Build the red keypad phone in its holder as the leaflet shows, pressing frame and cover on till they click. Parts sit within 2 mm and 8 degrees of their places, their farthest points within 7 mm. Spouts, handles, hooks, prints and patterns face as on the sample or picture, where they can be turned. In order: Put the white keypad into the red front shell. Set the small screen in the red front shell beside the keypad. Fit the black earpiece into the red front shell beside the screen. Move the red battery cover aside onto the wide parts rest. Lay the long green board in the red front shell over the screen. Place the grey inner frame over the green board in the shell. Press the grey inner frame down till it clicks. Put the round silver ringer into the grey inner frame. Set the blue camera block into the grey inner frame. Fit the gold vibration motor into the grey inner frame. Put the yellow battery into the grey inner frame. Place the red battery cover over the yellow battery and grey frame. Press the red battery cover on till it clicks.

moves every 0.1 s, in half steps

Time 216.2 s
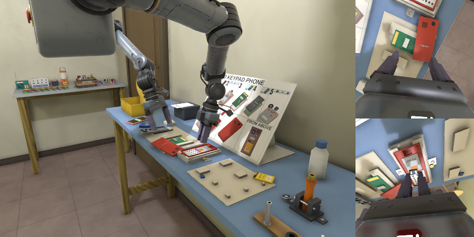C517 R524598484476596490538500407019e531487430 L480590511531594486428513432080e417480568

R533510516502478499500
R530518514502484499500
R526524511500490500500
R516522509500494500500e458536527
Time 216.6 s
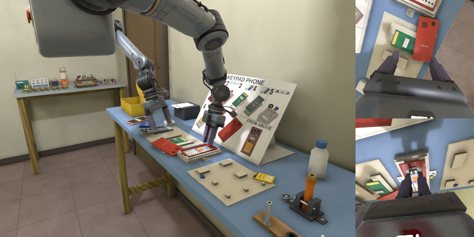C517 R530602487477596488548500412019e522491438 L480590511531594486428513432080e417480568

R513518507499496498500e463528520
Re480514513
R501504502500498500500
hold
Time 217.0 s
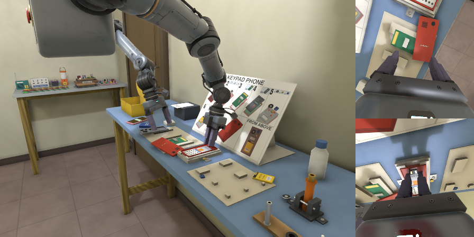C517 R531603488477596487549500413019e517495440 L480590511531594486428513432080e417481568

R500500500
hold
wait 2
R499506498
R496514497501500497500
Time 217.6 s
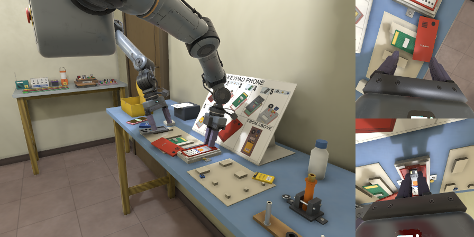C517 R531604488477597487549500413019e517495440 L480590511531594486428513432080e417480568

R497516499
R500512500
R500508500
hold
hold
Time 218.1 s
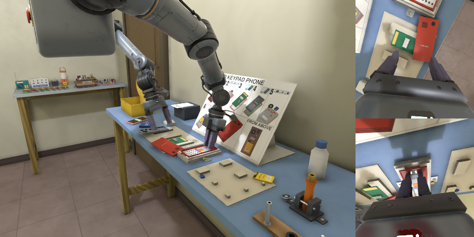C517 R530606488478597487549500413019e516497441 L480590511531594486428513432080e417480568

R499500498
R500496500
R503498501
R504500503
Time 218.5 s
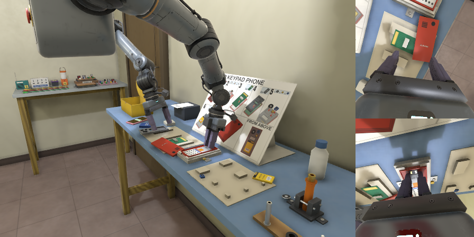C517 R531605488478597487549500413019e516496440 L480590511531594486428513432080e417481568

R503506501
R503508501
hold
R503506501
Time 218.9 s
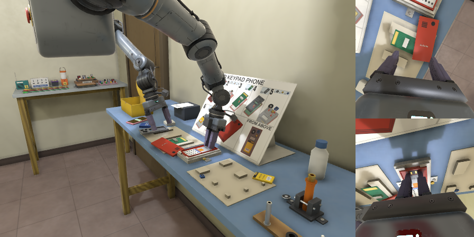C517 R531606488478597487549500413019e515497441 L480590511531594486428513432080e417480568

hold
hold
R503500501
R503496501
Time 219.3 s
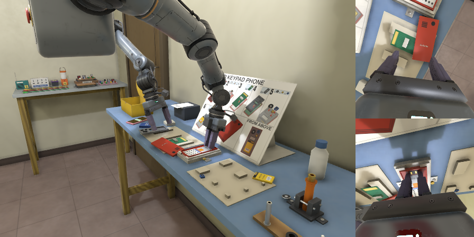C517 R531606488478597487549500413019e515497441 L480590511531594486428513432080e417481568

hold
R502502499
R502506499
R502506499
